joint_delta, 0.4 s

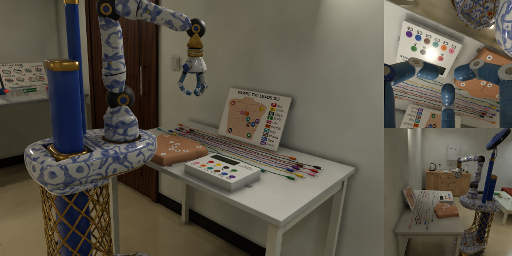R joints 15 -11 -26 118 -5 73 -128, 272 -208 374, 0 0 -100, 0 100 0, 21, tips 0 -21 132, 15 9 131, -15 9 131. Torso joints 590. Base. Camera -543 -1214 614, 60 75 -28, 78 -62 3

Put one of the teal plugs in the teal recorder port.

R501502498499500500498503t500501501i502502501m498501501 B506572560
